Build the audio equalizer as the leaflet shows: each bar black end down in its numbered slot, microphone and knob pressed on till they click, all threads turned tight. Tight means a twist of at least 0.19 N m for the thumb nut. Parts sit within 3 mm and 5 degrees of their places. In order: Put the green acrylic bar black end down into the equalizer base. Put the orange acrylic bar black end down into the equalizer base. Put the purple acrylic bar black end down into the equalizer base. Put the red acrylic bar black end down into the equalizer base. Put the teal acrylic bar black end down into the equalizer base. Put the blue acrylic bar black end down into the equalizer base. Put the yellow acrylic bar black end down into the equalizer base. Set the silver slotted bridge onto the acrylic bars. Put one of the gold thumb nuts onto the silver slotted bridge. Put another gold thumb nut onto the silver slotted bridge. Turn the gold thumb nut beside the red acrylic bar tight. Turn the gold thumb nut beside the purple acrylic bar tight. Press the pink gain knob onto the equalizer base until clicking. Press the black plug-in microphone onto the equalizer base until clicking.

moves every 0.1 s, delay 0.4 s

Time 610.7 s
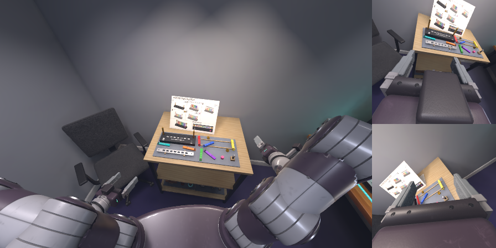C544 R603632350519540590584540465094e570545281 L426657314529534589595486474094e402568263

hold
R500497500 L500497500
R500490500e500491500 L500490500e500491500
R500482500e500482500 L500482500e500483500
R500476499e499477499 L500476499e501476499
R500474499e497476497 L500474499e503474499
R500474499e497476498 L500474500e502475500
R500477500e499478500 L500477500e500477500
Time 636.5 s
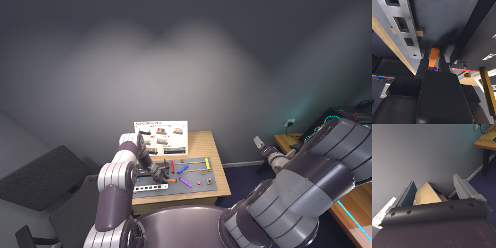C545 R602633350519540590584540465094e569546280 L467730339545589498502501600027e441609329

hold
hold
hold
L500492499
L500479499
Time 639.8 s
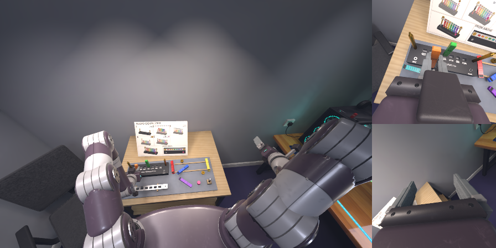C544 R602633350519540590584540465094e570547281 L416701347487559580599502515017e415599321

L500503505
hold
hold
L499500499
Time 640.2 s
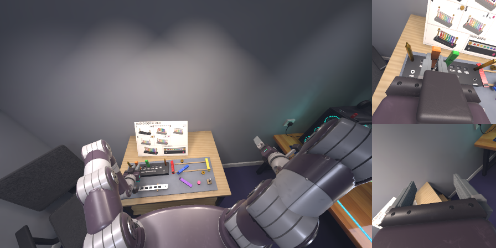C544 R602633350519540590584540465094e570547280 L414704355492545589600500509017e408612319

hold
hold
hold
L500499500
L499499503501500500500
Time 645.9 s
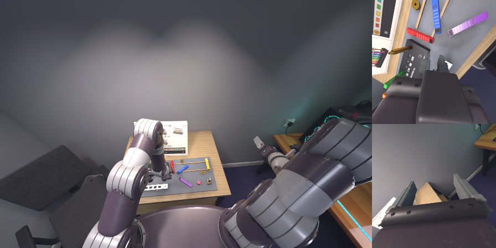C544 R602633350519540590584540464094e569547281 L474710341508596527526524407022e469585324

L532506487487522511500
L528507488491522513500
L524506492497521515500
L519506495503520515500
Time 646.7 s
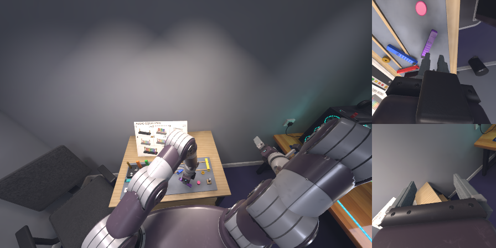C545 R602633350519540590584540464094e569546280 L500714332482598498467492406022e494591315

L500508501
L498504501
L498502500
L498501499
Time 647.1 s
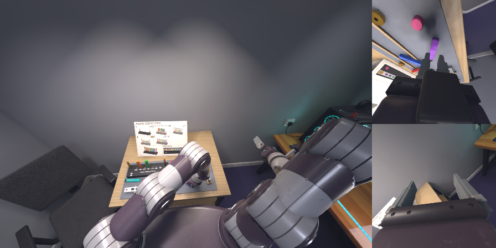C544 R602633350519540590584540464094e569546281 L505719332468593517448498414022e506598307

hold
hold
hold
hold
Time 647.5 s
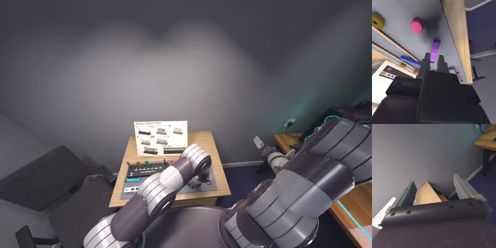C544 R602633350519540590584540465094e569546280 L505721333468593520446500416022e508601306

hold
L498500499
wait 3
L497507500500500499509
L494514501
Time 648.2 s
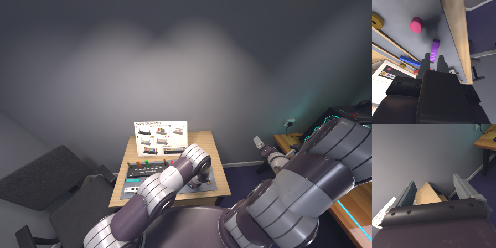C544 R602633350519540590584540465094e569546281 L504721333468593520447500415022e507601306

L493518502
L494517503
L495512503
L497507501
hold
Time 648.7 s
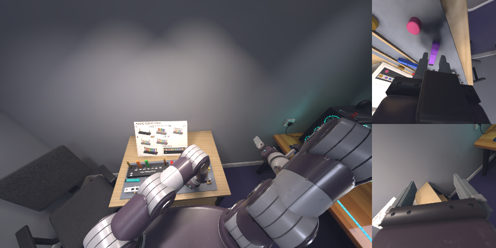C544 R602633350519540590584540465094e569546281 L502726333469593519447500415031e507606308

hold
L499499499
hold
L499499499500500499469
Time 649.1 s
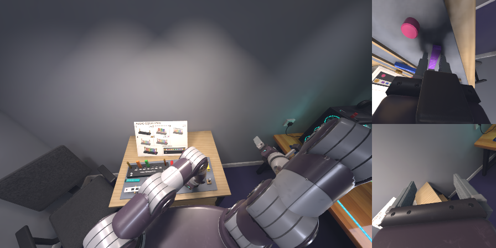C544 R602633350519540590584540465094e569546280 L501730334469593520447500415031e506609309

hold
hold
hold
L499498499
L499491498499499499500
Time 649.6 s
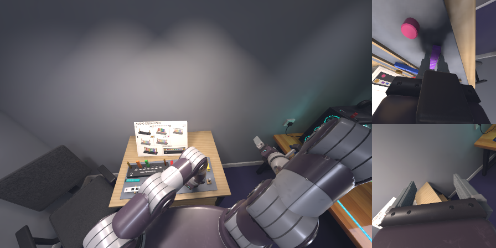C544 R602633350519540590584540465094e569546281 L501730335469593520446500416017e506609309

L498484496497496498500
L496484493493491496500
L495487490489486494500
L495489489488482489500
L496490489489480486500
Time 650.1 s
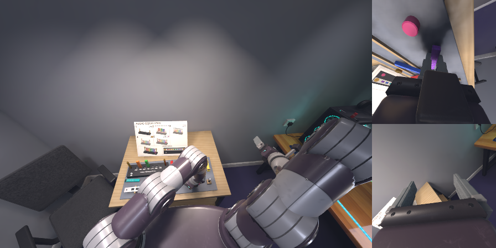C544 R602633350519540590584540465094e569546280 L501728334470594518448500415017e505608309

L495490492495478485500
L493489494501477486500
L490488497507477488500
L488488501511477490500
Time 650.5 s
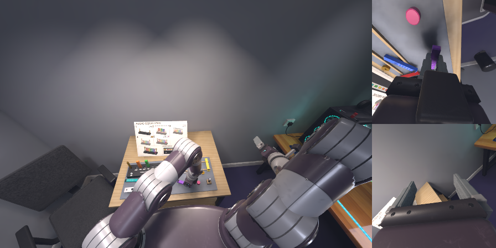C544 R602633350519540590584540465094e569546280 L500722330483598497470492405017e497598315

L488488503513477491500
L488488505513477491500
L486489506513478491500
L486490508513478490500
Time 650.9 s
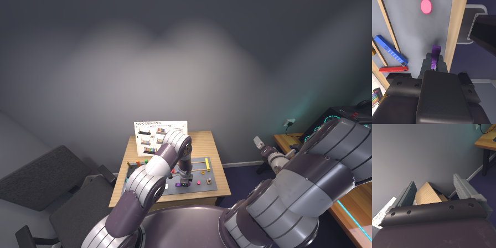C544 R602633350519540590584540465094e569546280 L497718329500600500498500400017e491593317

L485489510513478490500
L484488511513478490500
L482488512514478489500
L480489513514478489500
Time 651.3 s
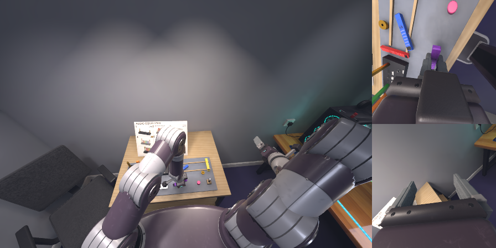C544 R602633350519540590584540465094e569547281 L491713332511596524536519409017e485588318

L479489514514478489500
L477489514514479489500
L475488515515479488500
L473488515515479488500
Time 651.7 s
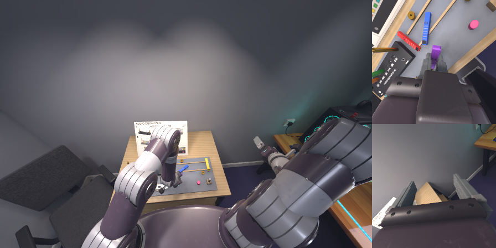C544 R602633350519540590584540465094e569547281 L484708337514587546567526430017e480589321

Re501500500 L472489514515480488500e481515496
L470489514516481488500
L469489514517481488500
L468490514517481488500
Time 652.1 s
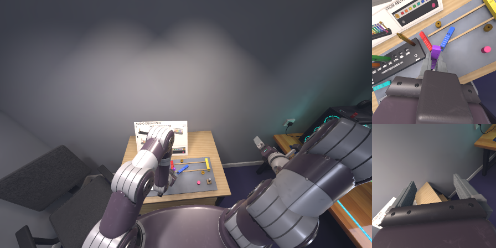C544 R602633350519540590584540465094e569547281 L475704343511576565587525456017e475593323

L467493514517483489500
L469497513516485490500
L477506511512489492500
L486513510508493495500
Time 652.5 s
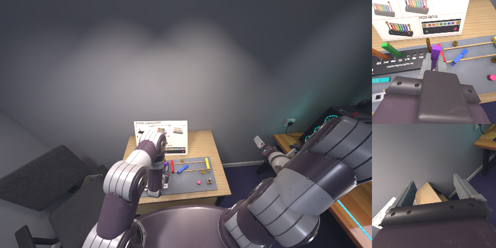C544 R602632350519540590584540465094e570546281 L463698349502557582598514488017e467599323

L493516511
L497514512
L499509509
L499505505
